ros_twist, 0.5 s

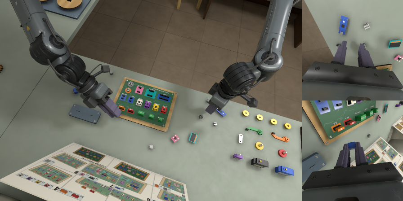R 366 -92 67, 17 67 -72, -2 73 68, 18. L 217 249 55, 0 0 -100, 92 -39 0, 33. Base. Camera 595 62 703, -45 -6 -89, -29 95 8

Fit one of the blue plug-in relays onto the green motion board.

right_twist: {linear: {x: -0.092, y: 0.015, z: 0.012}, angular: {x: 0.22, y: 1.23, z: -1.03}}
right_gripper: {position: 0.000}
left_twist: {linear: {x: -0.027, y: 0.086, z: -0.026}, angular: {x: 0.00, y: -0.01, z: -0.19}}
left_gripper: {position: 0.033}
cmd_vel: {linear: {x: 0.000, y: 0.000}, angular: {z: 0.000}}
